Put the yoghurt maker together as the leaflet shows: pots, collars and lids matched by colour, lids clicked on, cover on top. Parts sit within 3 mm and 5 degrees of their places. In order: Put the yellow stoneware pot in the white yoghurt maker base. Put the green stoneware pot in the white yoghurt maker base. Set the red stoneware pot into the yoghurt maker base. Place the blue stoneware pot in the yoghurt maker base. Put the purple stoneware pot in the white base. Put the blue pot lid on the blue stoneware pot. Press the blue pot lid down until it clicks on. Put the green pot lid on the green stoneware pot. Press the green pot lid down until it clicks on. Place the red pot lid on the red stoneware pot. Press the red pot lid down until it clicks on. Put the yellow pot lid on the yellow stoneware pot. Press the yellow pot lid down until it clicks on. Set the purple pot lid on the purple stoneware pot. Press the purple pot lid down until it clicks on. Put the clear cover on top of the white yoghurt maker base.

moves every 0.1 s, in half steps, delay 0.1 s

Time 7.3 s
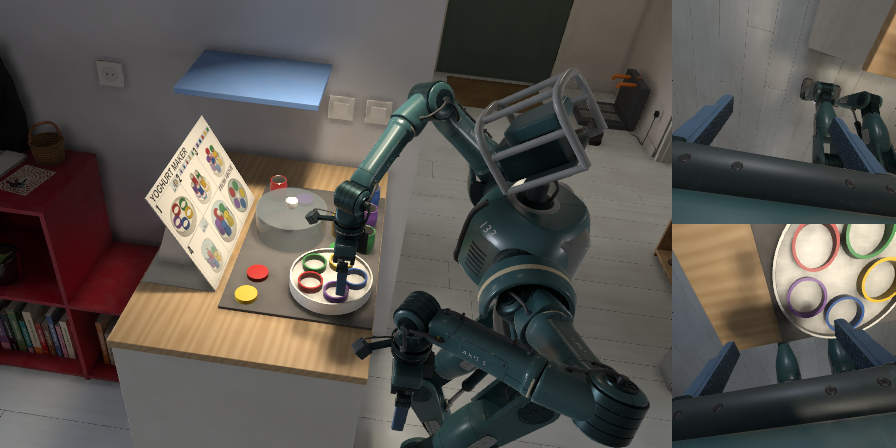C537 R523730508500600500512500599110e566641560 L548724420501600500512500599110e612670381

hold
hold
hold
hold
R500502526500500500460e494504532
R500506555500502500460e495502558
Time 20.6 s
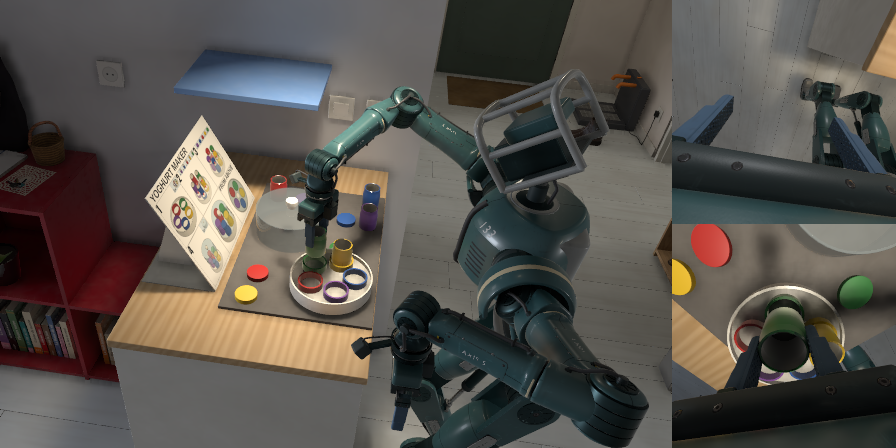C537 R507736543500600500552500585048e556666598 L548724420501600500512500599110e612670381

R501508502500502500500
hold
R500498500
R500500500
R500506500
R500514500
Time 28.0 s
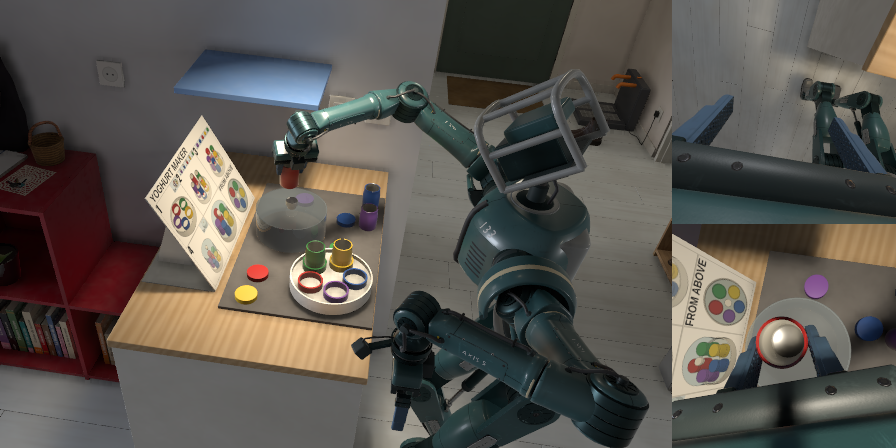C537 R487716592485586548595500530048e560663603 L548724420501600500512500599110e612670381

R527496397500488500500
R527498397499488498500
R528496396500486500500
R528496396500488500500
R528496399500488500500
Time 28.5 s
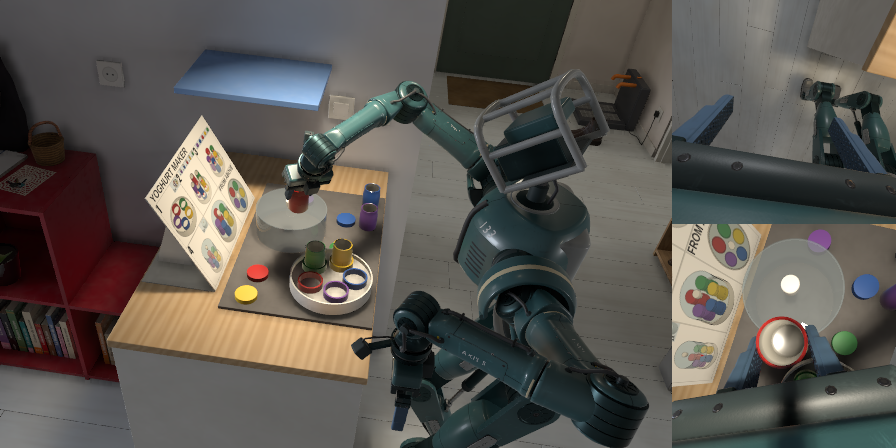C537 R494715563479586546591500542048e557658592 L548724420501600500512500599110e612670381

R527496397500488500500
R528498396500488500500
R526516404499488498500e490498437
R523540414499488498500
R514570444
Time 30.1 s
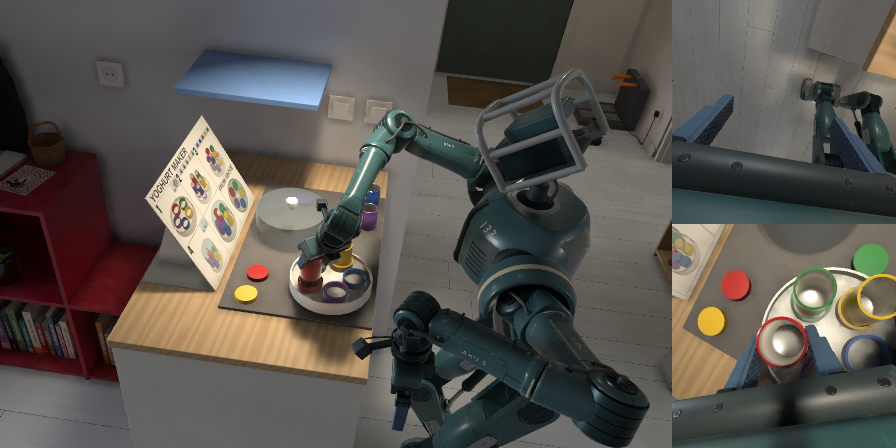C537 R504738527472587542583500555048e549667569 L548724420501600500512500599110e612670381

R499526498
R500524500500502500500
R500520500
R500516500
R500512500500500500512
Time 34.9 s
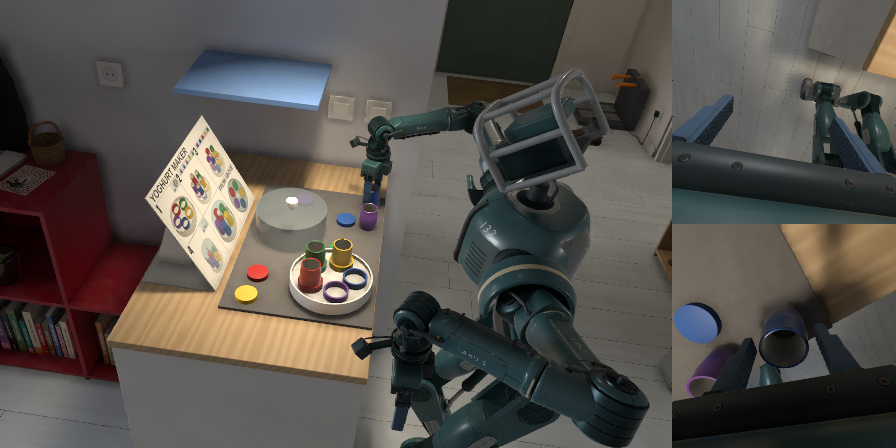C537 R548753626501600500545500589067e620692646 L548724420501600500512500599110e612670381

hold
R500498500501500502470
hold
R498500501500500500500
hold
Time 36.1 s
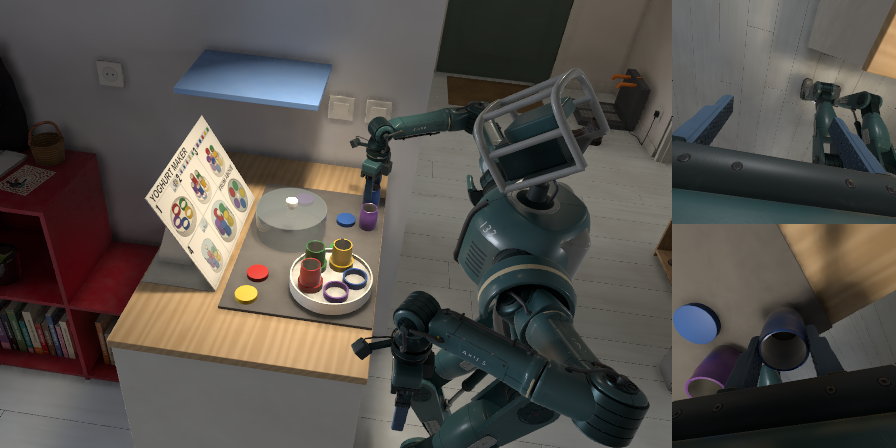C537 R548750626500600500545500589048e620692646 L548724420501600500512500599110e612670381

R496408464500498500500
R493418445500496500500e467460493
R490432428499496498500
R488450415500496500500
R485470407500494500500
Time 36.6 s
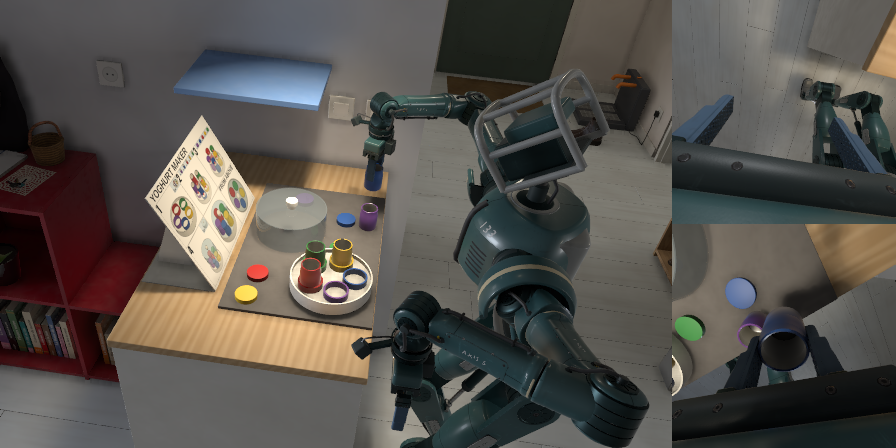C537 R546727614500600500543500590048e613683645 L548724420501600500512500599110e612670381

R485482403500494500500
R484490398499494498500
R484494398e432456465
R484494398498496501500e434456460
R486494400498494501500e432460453
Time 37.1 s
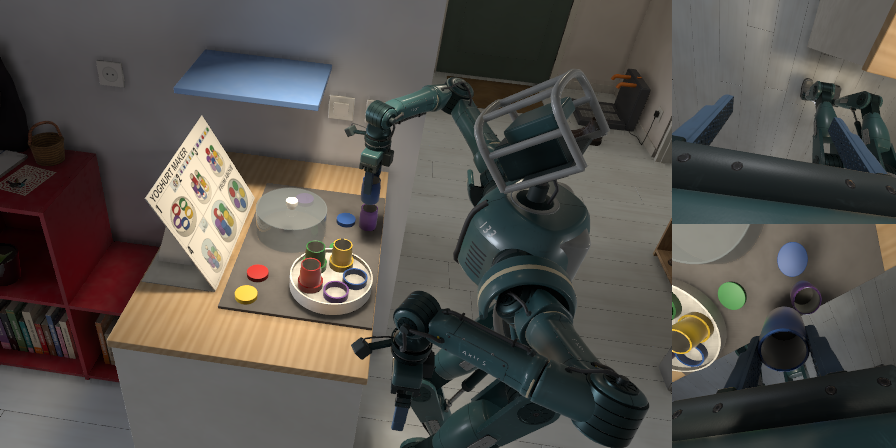C537 R541722586501600501539499592048e596672638 L548724420501600500512500599110e612670381

R486494400500494500500e432460446
R483494399500494500500e432464439
R484492398498494501500e434470435
R484494398498494501500e438474430
R484496401e441478424
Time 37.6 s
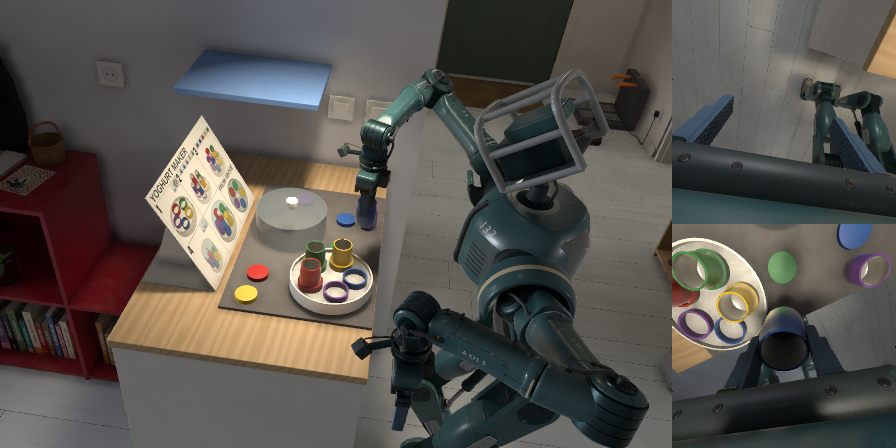C537 R537720558500600501534499594048e577661622 L548724420501600500512500599110e612670381

R483500399500496500500e444484420
R486512404498494501500e450492423
R490546433e459510443
R492574462500498500500e465526468
R496574486e475530487
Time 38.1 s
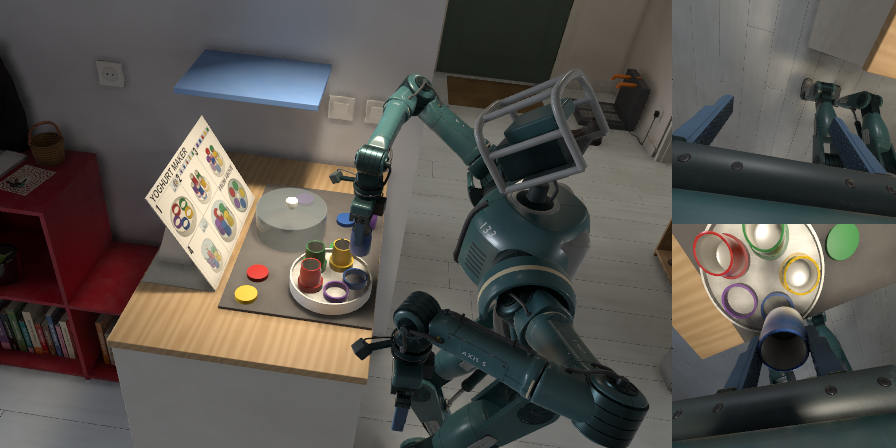C537 R533725533500600501530499595048e562658601 L548724420501600500512500599110e612670381

R499554498e486524497
R501528502e496512505
Re499502503
R500500500500500500500
hold
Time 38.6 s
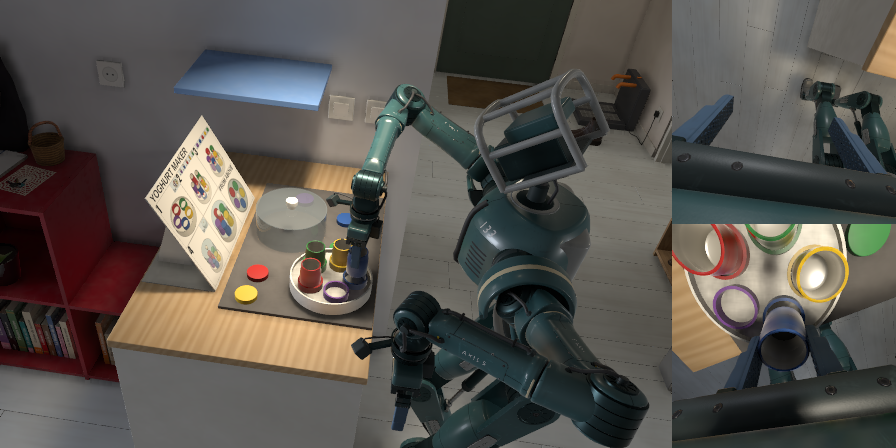C537 R533737531500600500529500596048e558663599 L548724420501600500512500599110e612670381

hold
R498506501
R498512501
R500520500
R502524499
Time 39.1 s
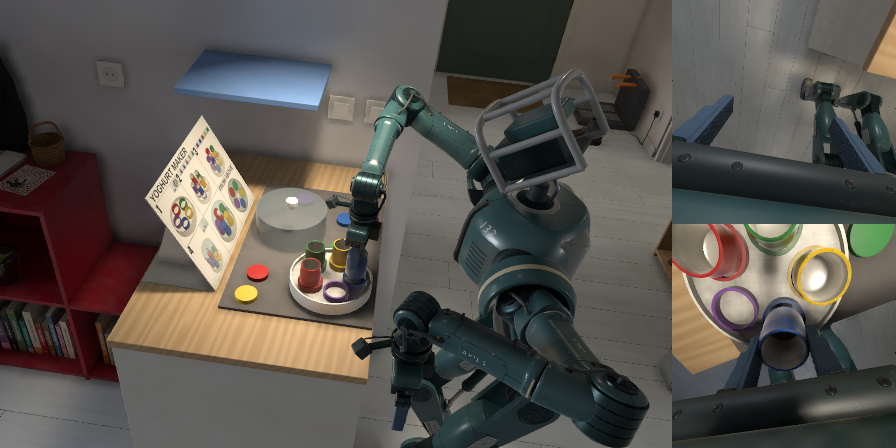C537 R532739531500600501529499596048e557664599 L548724420501600500512500599110e612670381

R500524500
R500520500
R500516500
R500512500498500501513
hold
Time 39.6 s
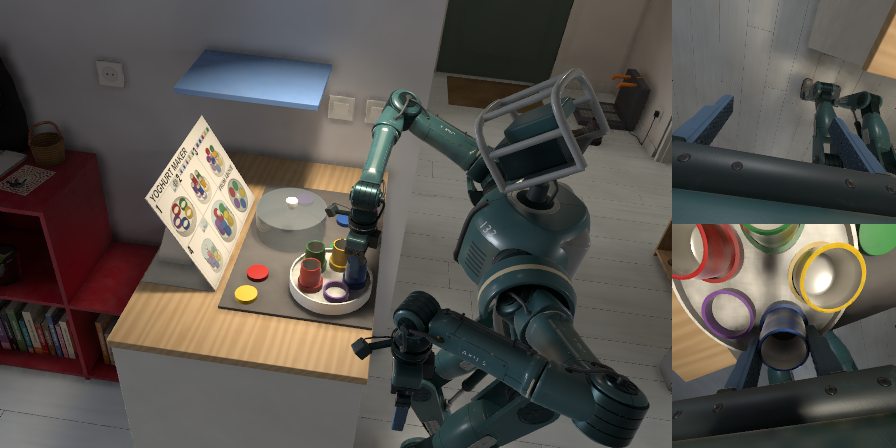C537 R533745531500600500529500596050e556667599 L548724420501600500512500599110e612670381

hold
hold
hold
hold
R500474500
R501446502e514472503
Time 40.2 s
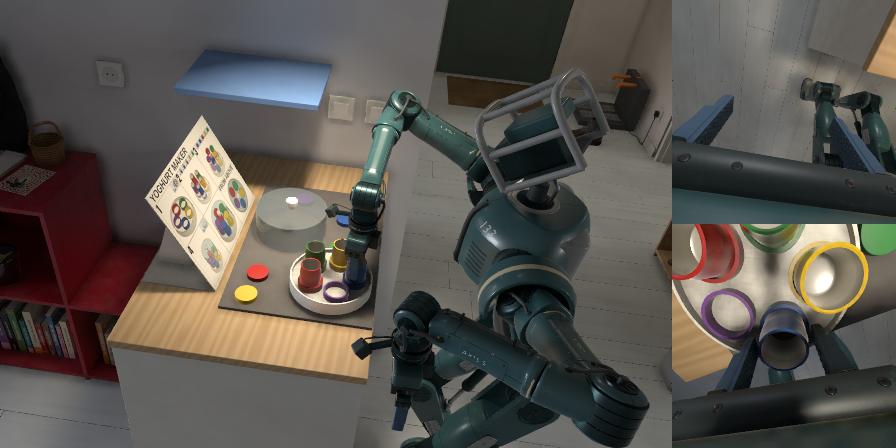C537 R533745531500600500529500596061e556667599 L548724420501600500512500599110e612670381

R500424507e522464508
R502414518502498499500e528464518
R510436548502496499500e537478543
R514468577500494500507e546496568
R516498592500492500500e549512576
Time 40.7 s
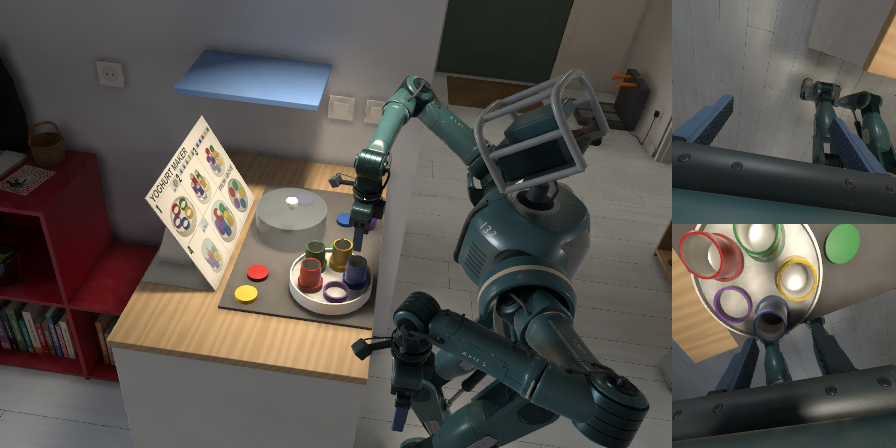C537 R534726541500600500527500596062e566660609 L548724420501600500512500599110e612670381

R517516596500492500500e551522576
R515524597500494500500
R514524596502494499500
R516526595502494499500
R516524595502494499500
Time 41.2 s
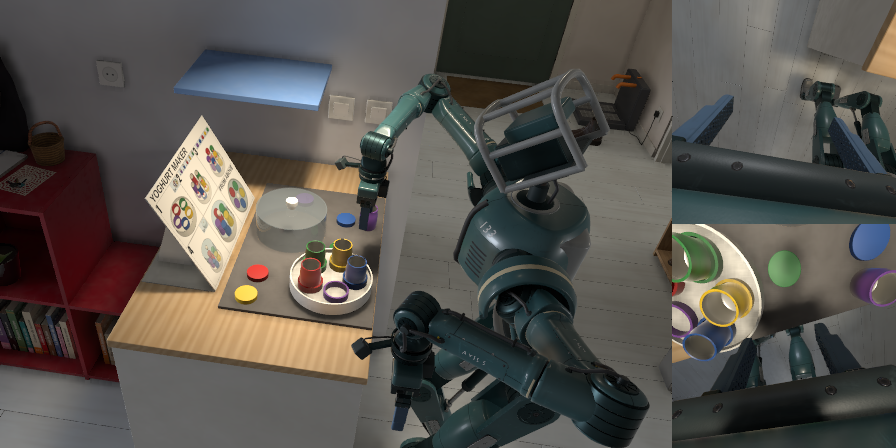C537 R538730565500600500520500598068e578666626 L548724420501600500512500599110e612670381

R517524596500492500500e571536552
R516524595500492500500e575534547
R514522596502494499500
R514522591502494499500
R511528569
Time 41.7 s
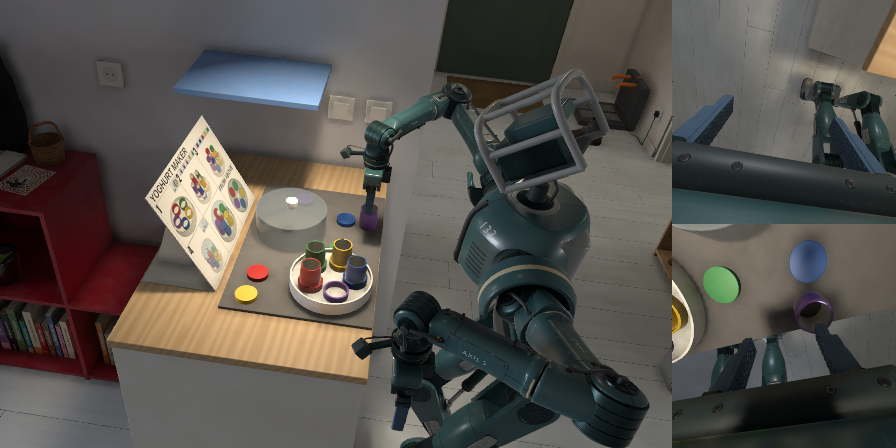C537 R543737592500600500514500599068e598677640 L548724420501600500512500599110e612670381

R507532543500498500500
R503520519
R500506504
R500500500503500501500
hold
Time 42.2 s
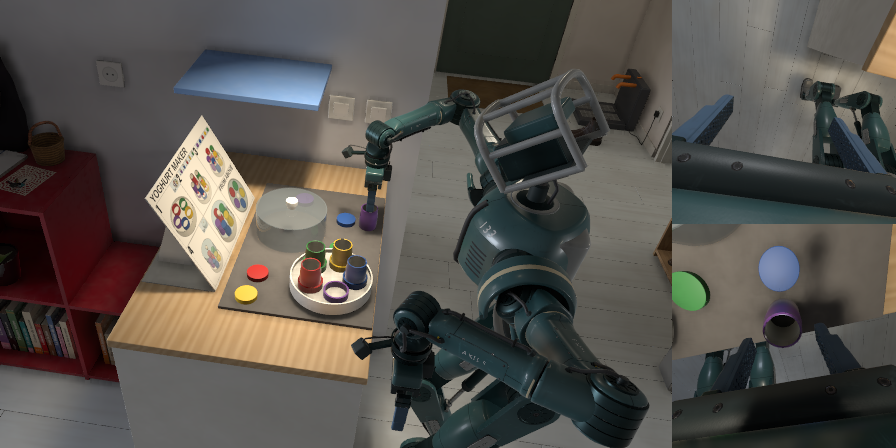C537 R545742600500600500512500599068e606683643 L548724420501600500512500599110e612670381

hold
R499514498
R498532497
R499540498
R499540498
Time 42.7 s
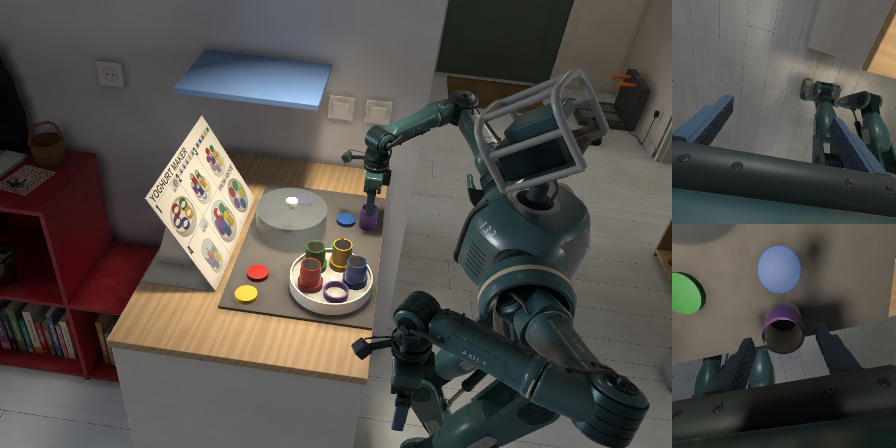C537 R544747600500600500512500599068e605684643 L548724420501600500512500599110e612670381

R502534499
R500524500
R500512500498500501500
hold
hold
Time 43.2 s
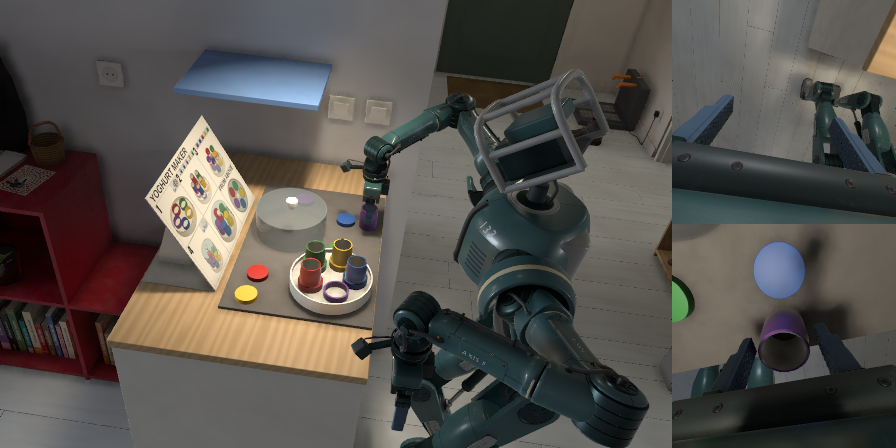C537 R545754600500600500512500599068e604686643 L548724420501600500512500599110e612670381

R500498500500500500469
hold
hold
hold
hold
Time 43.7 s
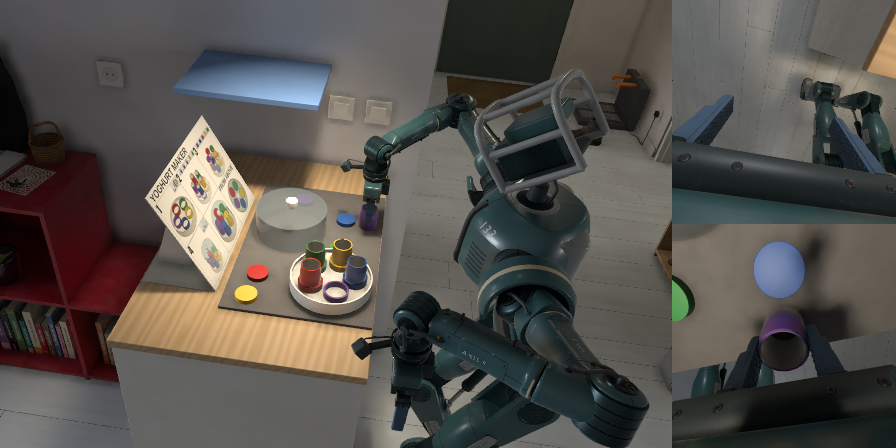C537 R545753600500600500512500599049e605686643 L548724420501600500512500599110e612670381

hold
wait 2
R500468496e498484497
R497434488500498500500
R491418468
R486418449502496499500
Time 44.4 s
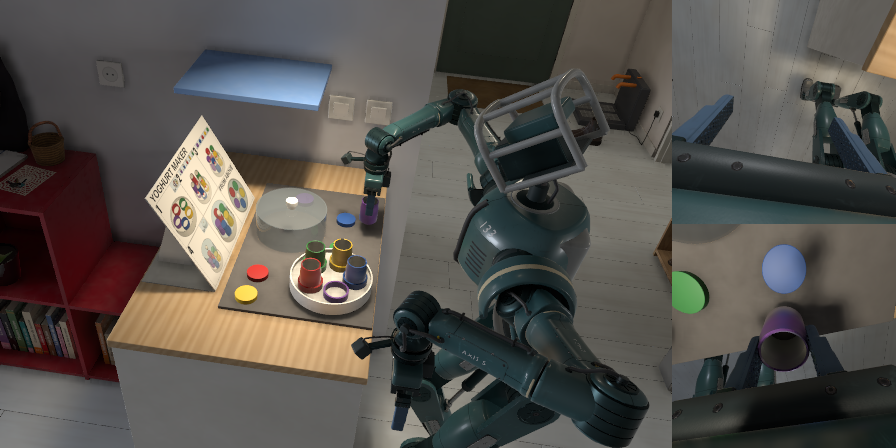C537 R544744598500600500511500599048e604683643 L548724420501600500512500599110e612670381

R482434431502496499500
R476450415500496500500e433450462
R474466407497494499500e429452453
R472472404498494501500e428456447
R474474405500494500500e429464441
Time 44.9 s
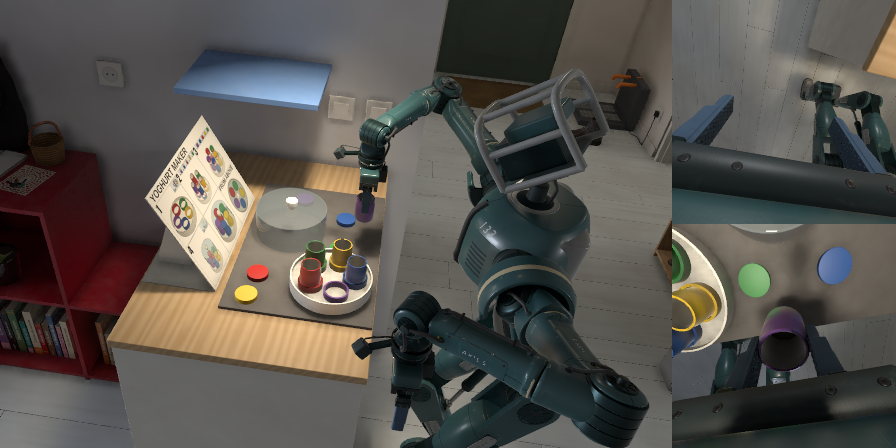C537 R538729576500600500507500600048e588671634 L548724420501600500512500599110e612670381

R474474405500494500500e433466436
R473476403498494501500e437470431
R473474403498494501500e442472428
R473474406500494500500e446476423
R473476406500494500500e451480420
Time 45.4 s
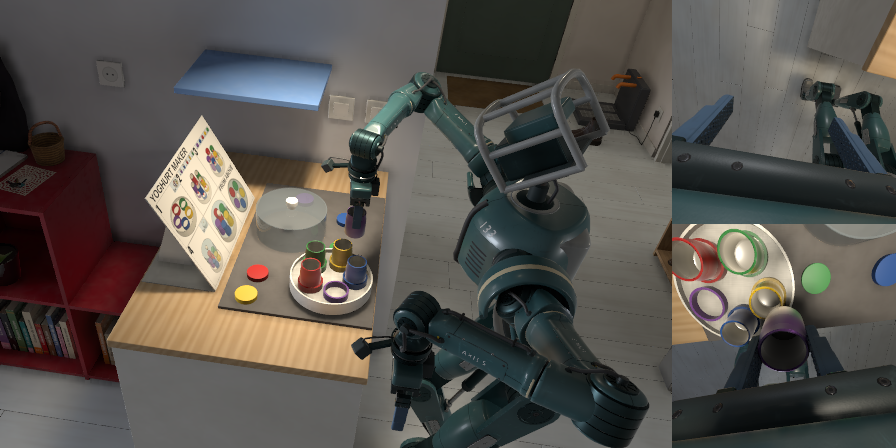C537 R530722549500600500501500600048e570662615 L548724420501600500512500599110e612670381

R473476403498494501500e456484417
R473480406498494501500e463488417
R475498409498494501500
R477524417500494500500
R484558446
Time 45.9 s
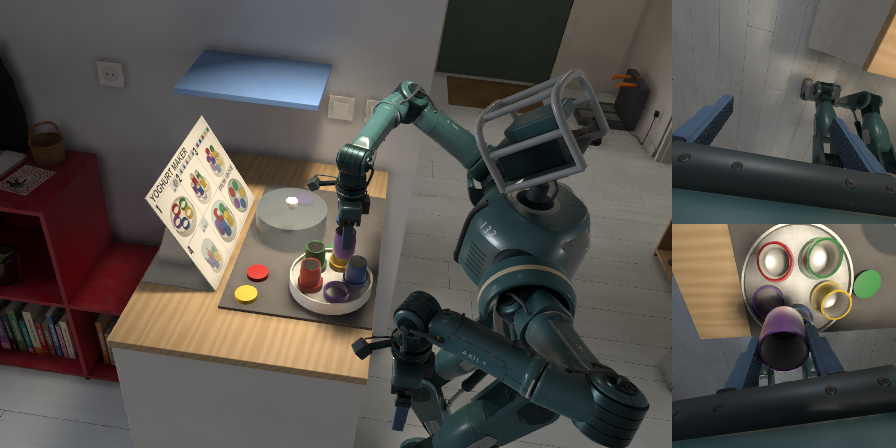C537 R523719523500600500495500600048e558658592 L548724420501600500512500599110e612670381

R492582477
R498578497498500501500
R501556502e491520501
R501530502e497506499
hold
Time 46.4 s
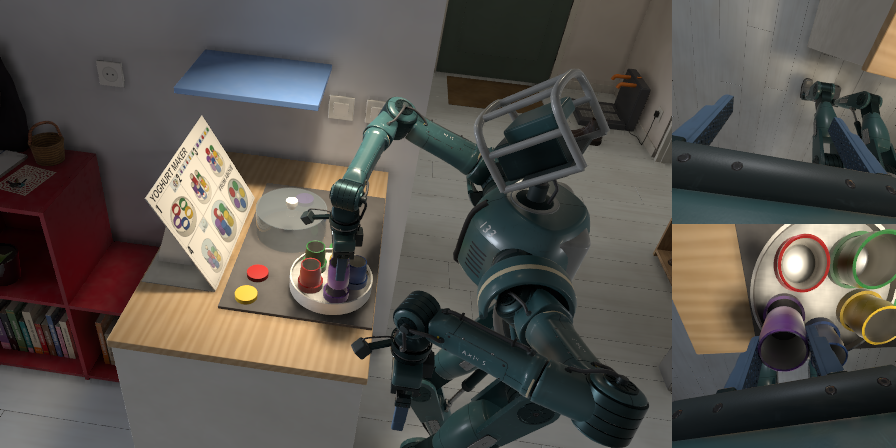C537 R521737518500600500494500600048e552666585 L548724420501600500512500599110e612670381

hold
hold
hold
R498506501
R497512502
R497520502
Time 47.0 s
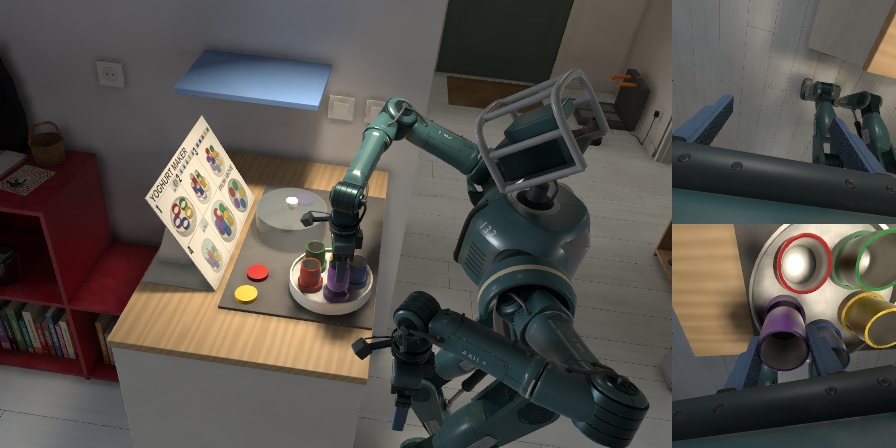C537 R521738518500600500494500600048e551667585 L548724420501600500512500599110e612670381

R498524501
R500524500
R500522500
R500516500
R502512499500500500512
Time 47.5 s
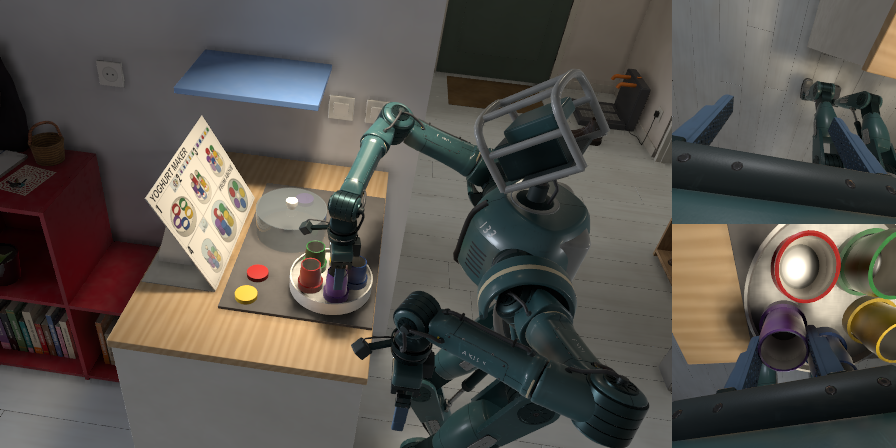C537 R520744518500600500494500600048e550670585 L548724420501600500512500599110e612670381

hold
hold
hold
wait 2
R500470500
R499436503
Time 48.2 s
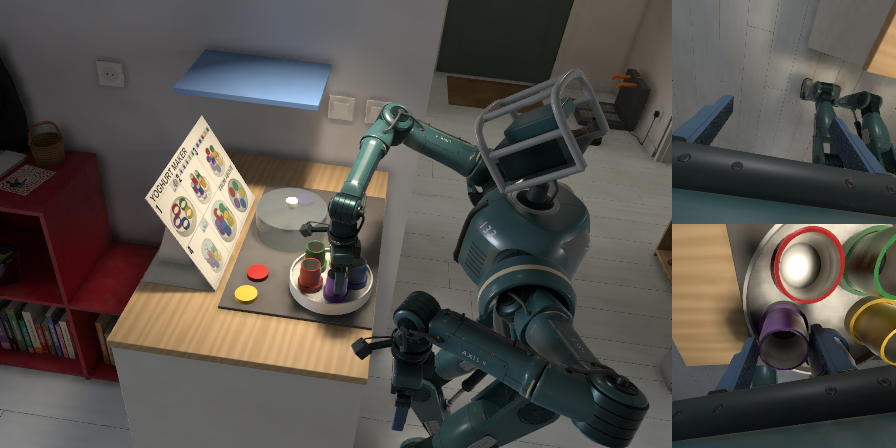C537 R521745518500600500494500600060e550670585 L548724420501600500512500599110e612670381

R501414513
R503410531e527456528
R505442563500502500500
R508482594500502500511
R510510608500504500500
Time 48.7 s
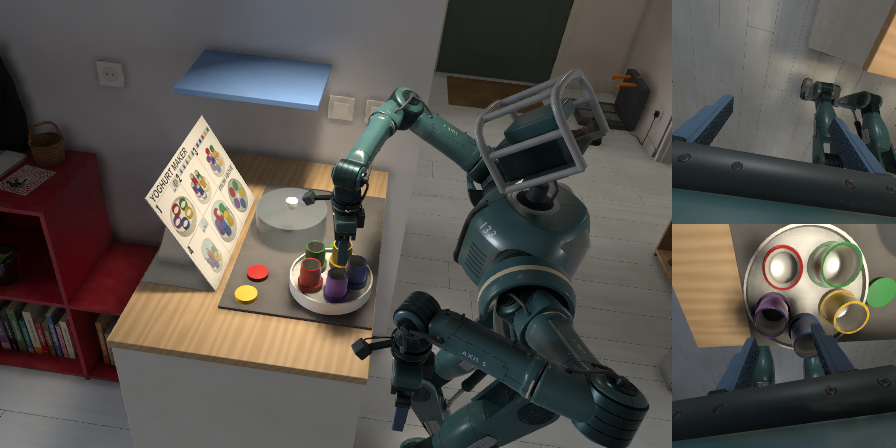C537 R521726526500600500495500600060e556662592 L548724420501600500512500599110e612671381

R510522608e541514586
R509526606502504499500e545516581
R509526606e550518577
R510526608500502500500e555522574
R508526609500504500500
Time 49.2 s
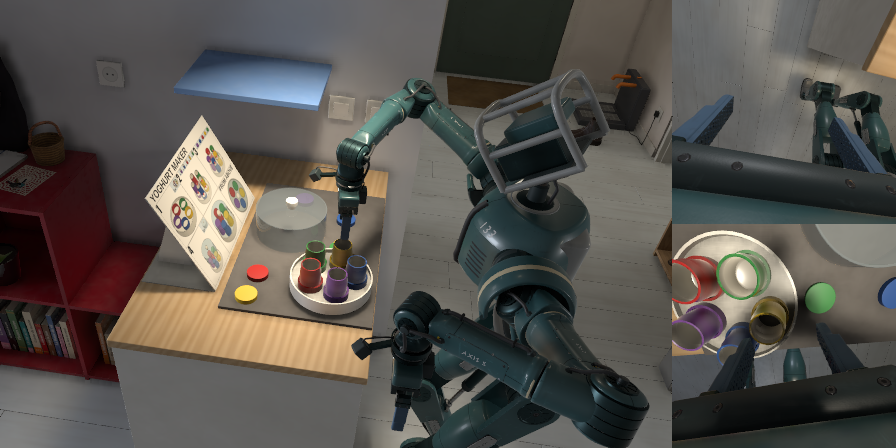C537 R524731556500600500498500600071e568666616 L548724420501600500512500599110e612670381

R508526609
R509526606502504499500
R510524608
R509528606500502500500e560526542
R507544596500504500500
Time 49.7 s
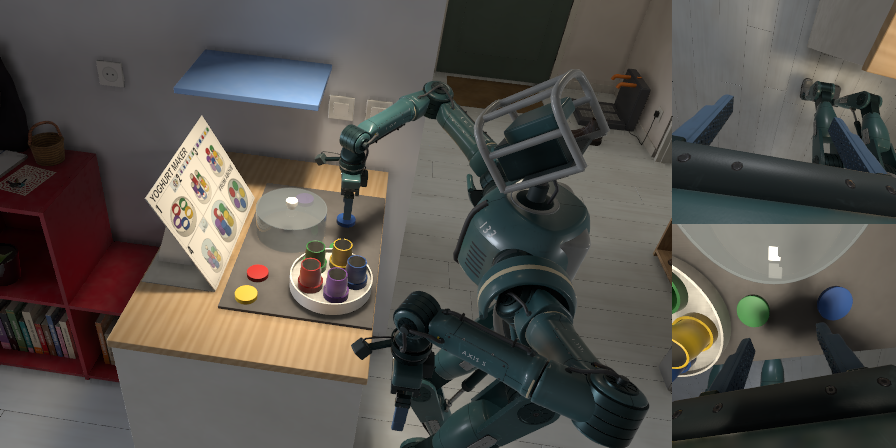C537 R527738586500600500501500600071e585675634 L548724420501600500512500599110e612670381

R505560582
R504572554
R502568525
R500542507
hold
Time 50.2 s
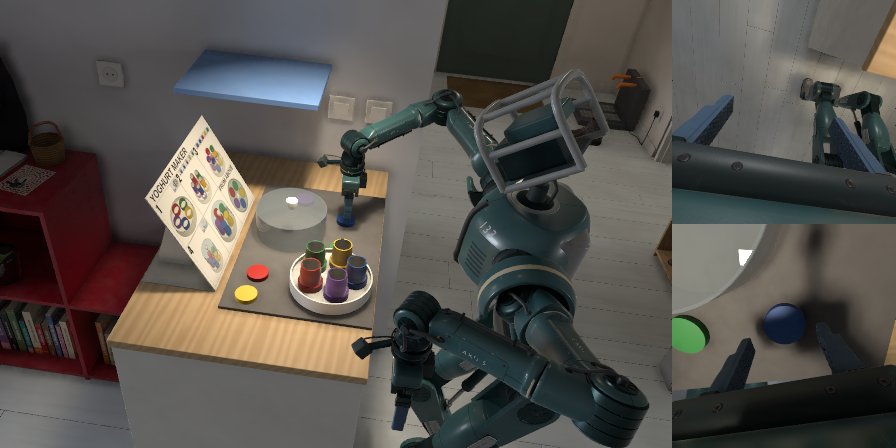C537 R529754604500600499503501600071e593683639 L548724420501600500512500599110e612670381

hold
R500498500
R500502500
R499516498
R501530497500502500500
R501530497
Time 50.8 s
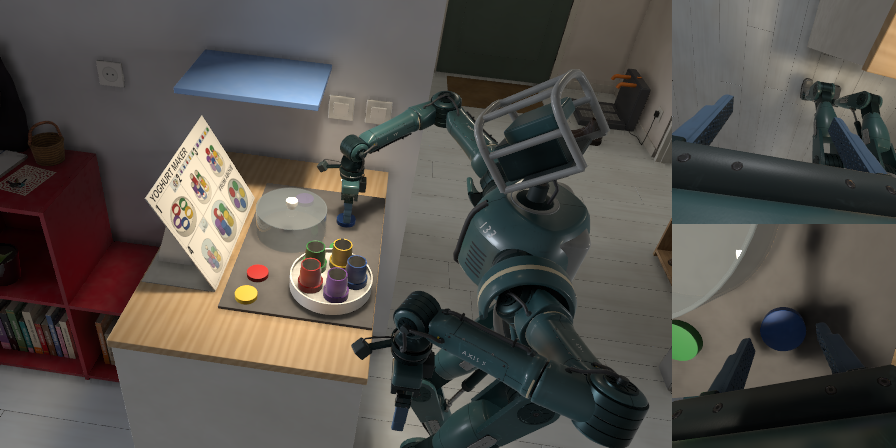C537 R529757604500600500503500600071e593684639 L548724420501600500512500599110e612670381

R500522500
R500512500
R500504500
hold
R500500500500500500471
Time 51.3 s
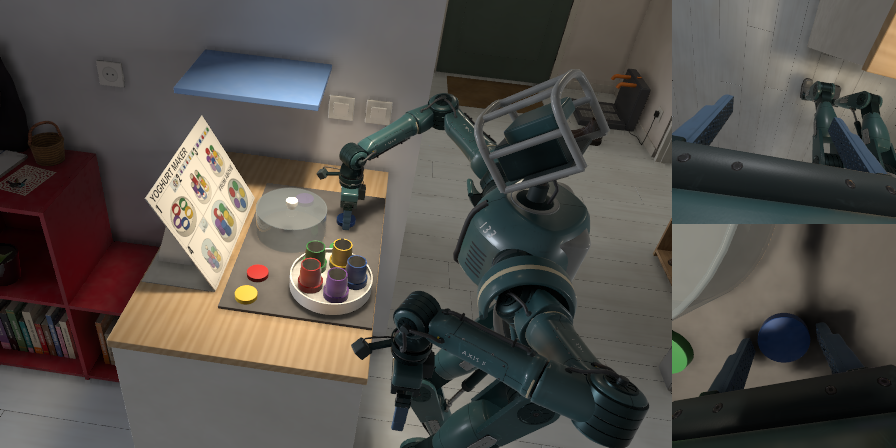C537 R529763604500600500504500600071e592685639 L548724420501600500512500599110e612670381

hold
hold
hold
hold
hold
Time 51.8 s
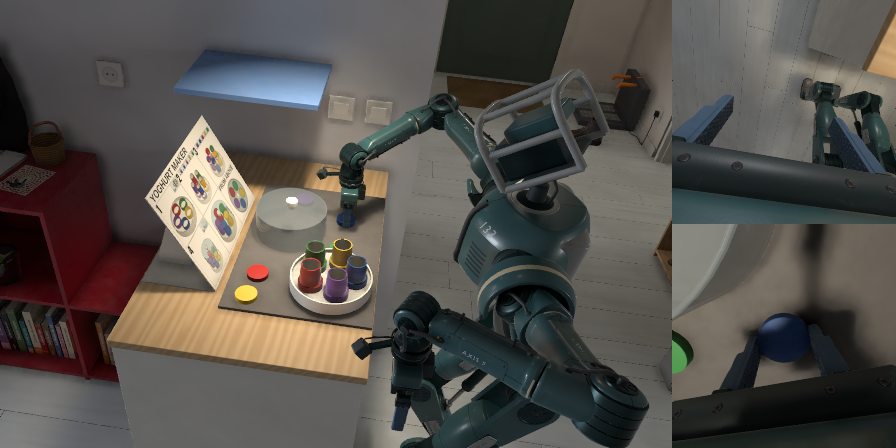C537 R529763604500600500504500600054e592686639 L548724420501600500512500599110e612670381

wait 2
R500462496e504482500
R501424487e505468497
R504410469502502499500
R504412447
R503428427500502500500
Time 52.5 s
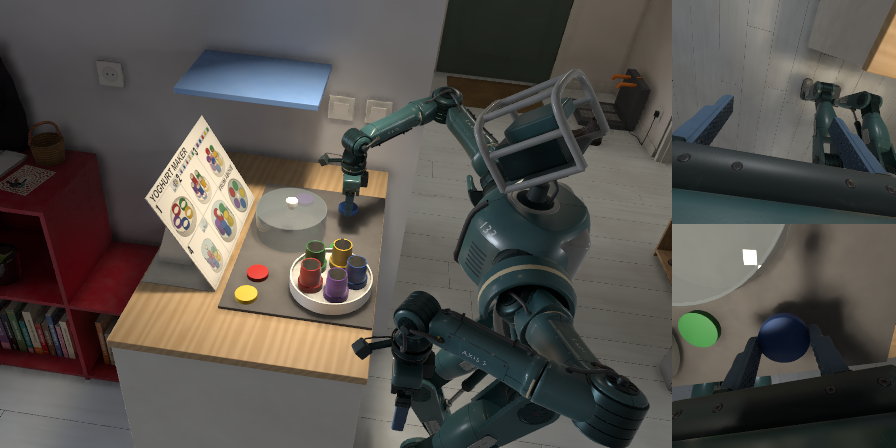C537 R529744597500600500505500600054e592678638 L548724420501600500512500599110e612670381

R503446408500502500500
R503466398500504500500
R503480394e445466455
R503486391499504498500e441464445
R503486391e440470441
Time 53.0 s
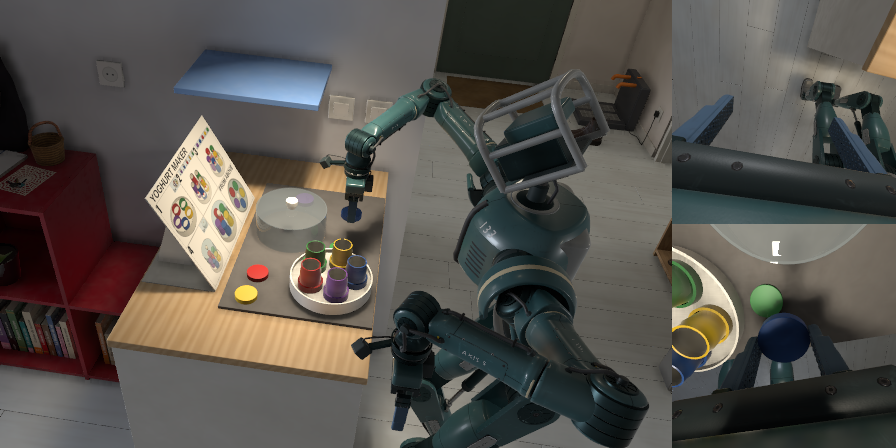C537 R530735569500600501508499600054e577669626 L548724420501600500512500599110e612671381

R503486391498504501500e443474437
R504486392e446474430
R503486394498502501500e450476425
R502486396499504498500e455480422
R504488414
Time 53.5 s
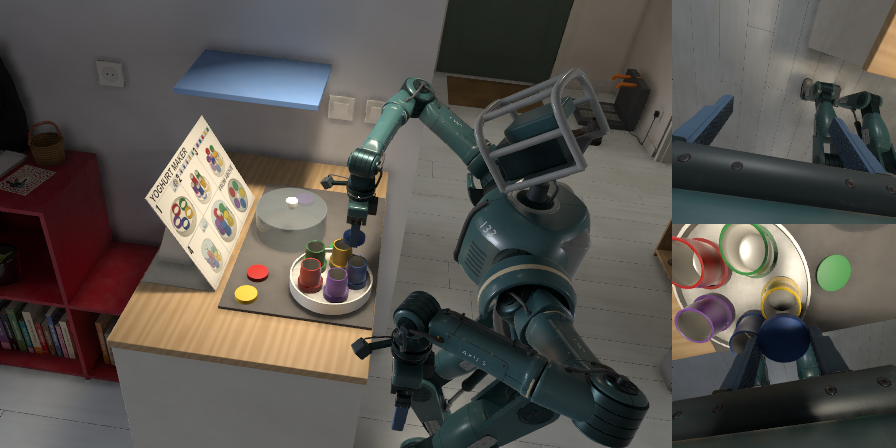C537 R530731542500600500511500599054e565663611 L548724420501600500512500599110e612670381

R503492438498502501500
R502496470
R500498493
hold
hold
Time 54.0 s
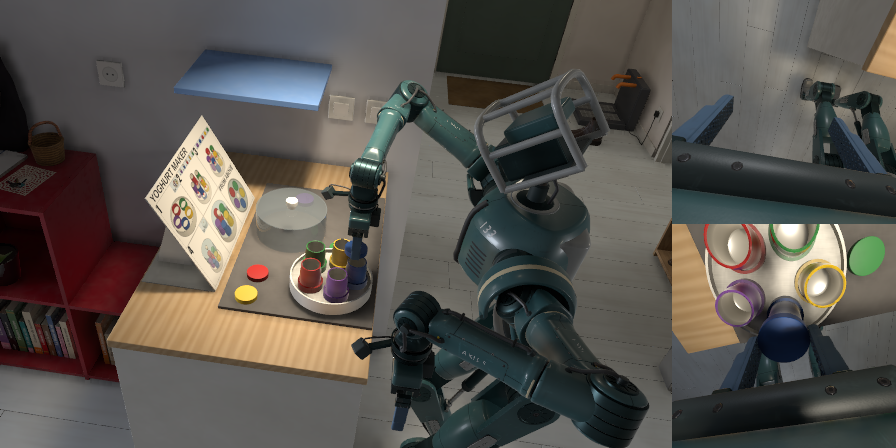C537 R531730531500600500512500599054e559661600 L548724420501600500512500599110e612670381

R504508500
R511518498
R509526499
R503532501
R500532500
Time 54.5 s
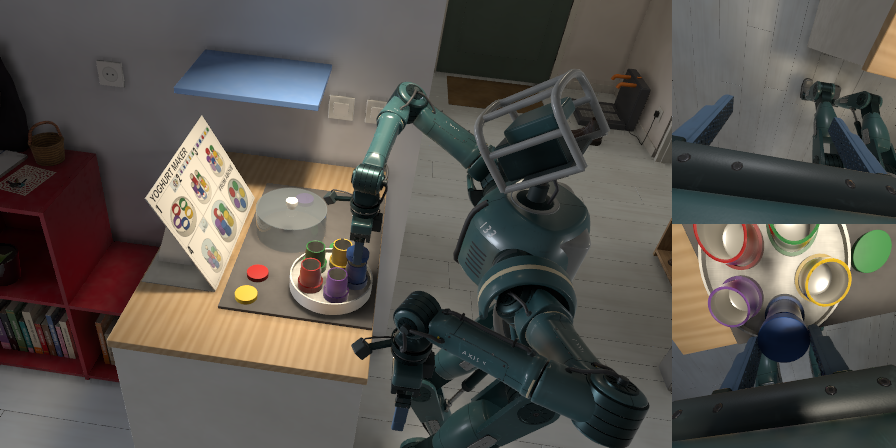C537 R532734531500600500512500599054e559662600 L548724420501600500512500599110e612670381

R500526500
R500520500
R500514500500500500510
R500508500500500500509
hold
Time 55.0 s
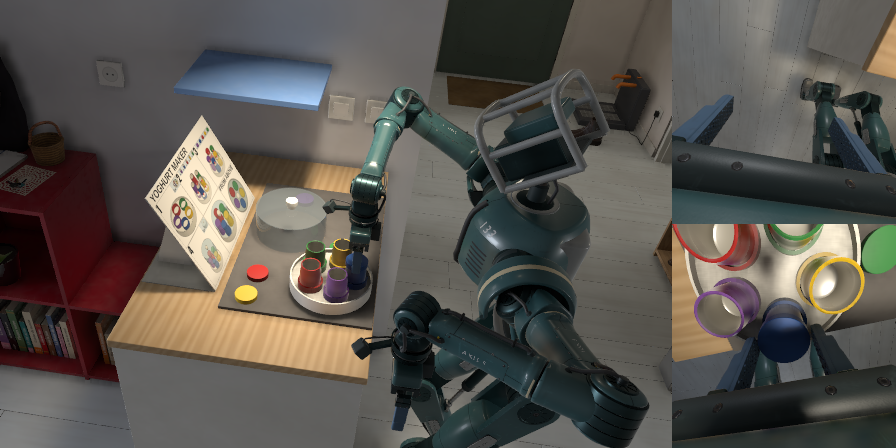C537 R532740531500600500512500599063e557666599 L548724420501600500512500599110e612670381

hold
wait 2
R500484500
R500470500
R500476500
hold
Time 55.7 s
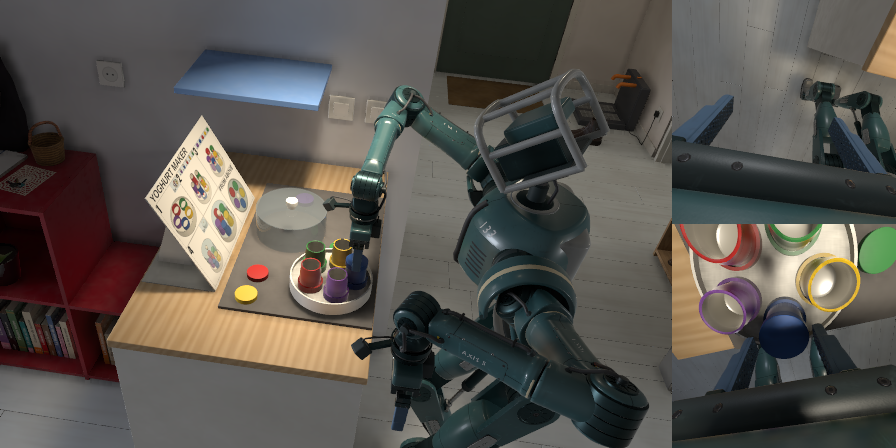C537 R532736531500600500512500599063e558664600 L548724420501600500512500599110e612670381

hold
R500500500502500499471
hold
hold
hold
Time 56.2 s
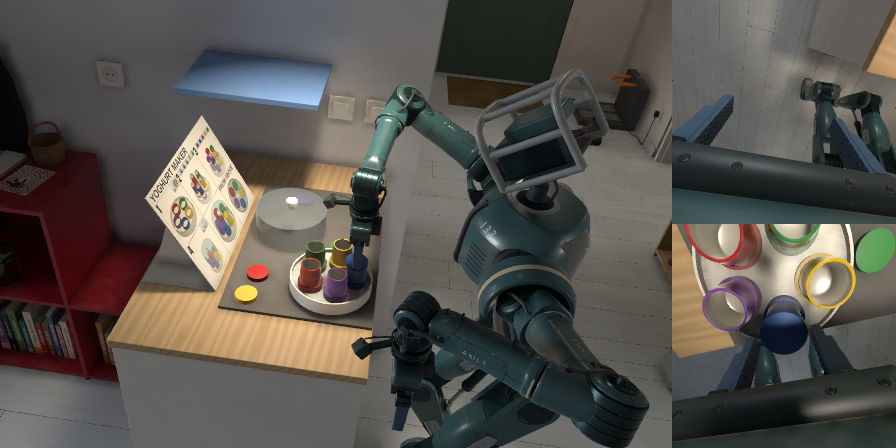C537 R532736531500600500512499599055e558664599 L548724420501600500512500599110e612670381

hold
hold
R500502500
R500510500e501496497
R500520500
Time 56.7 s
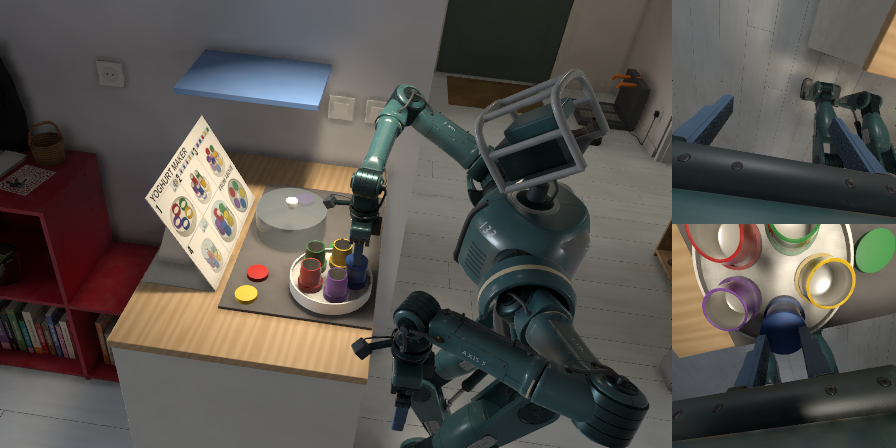C537 R532736531500600501512499599034e558664599 L548724420501600500512500599110e612670381

R500526500
R500534500
R500536500
hold
hold
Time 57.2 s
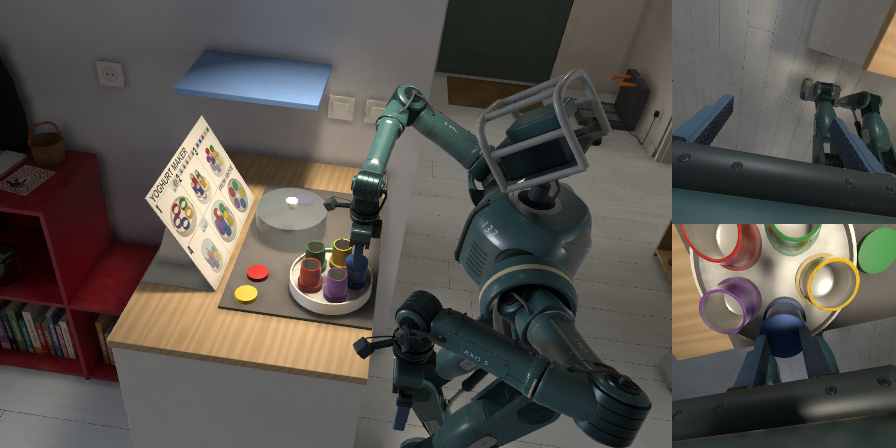C537 R532738531499600500512500599034e557664599 L549724420500600500512500599110e612670381

hold
R500518500500500500500
R498502501500502500500
R496486512500508500500
R495474525500516500537
R493476538498526501500
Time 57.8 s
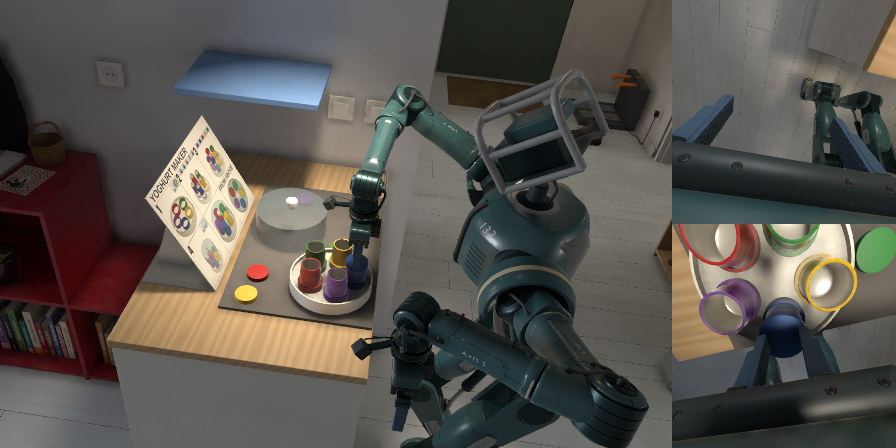C537 R532737532500600501515499599034e558664600 L548724420501600500512500599110e612671381

R490484547498534501500
R488490551500536500500
R488490551502534499500e524490530
R489490550500534500500
R489490550500536500500
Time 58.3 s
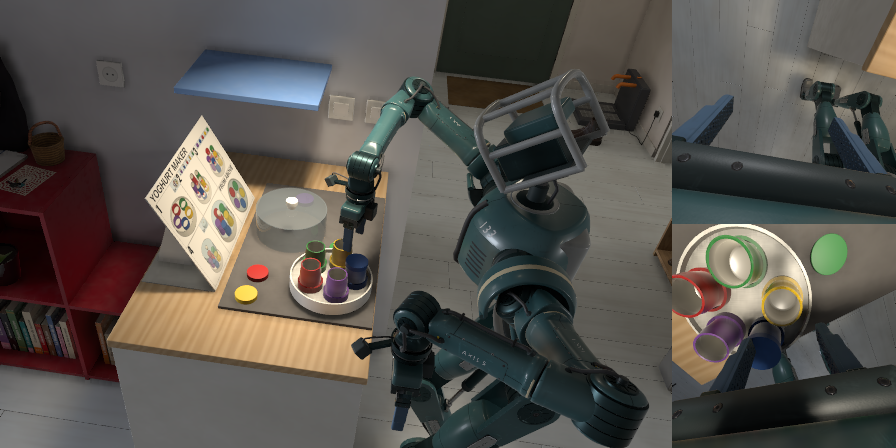C537 R529732546500600500546500589071e566661611 L548724420501600500512500599110e612670381

R488492551500536500500
R486492549500534500500
R488490548500534500500
R489490550500536500500
R488498551500536500500e523498521
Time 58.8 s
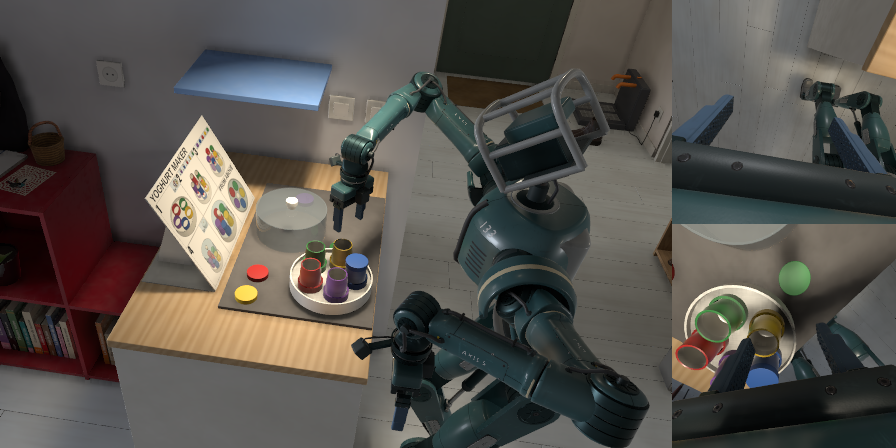C537 R526729558500600500571500570071e571662617 L548724420501600500512500599110e612670381

R488510548500534500500
R491542537500526500500
R493574526500518500500
R496592512
R498596504500502500500e479532497
